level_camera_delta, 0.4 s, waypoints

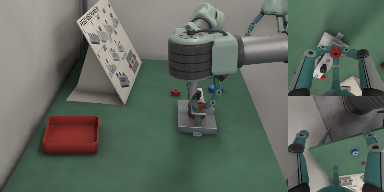R 458 432 1564, 0 100 0, -77 0 -63, 142, tips 0 -82 147, 71 41 147, -71 41 147. L 172 521 1181, 0 100 0, -51 0 -86, 24, tips 0 20 145, 18 -10 146, -17 -10 146. Base. Camera 605, 1 39 92, 100 -3 0

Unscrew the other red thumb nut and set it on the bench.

R500500500500500500500 L500499499500435500509t500505500i504497501m496498501 B500500500
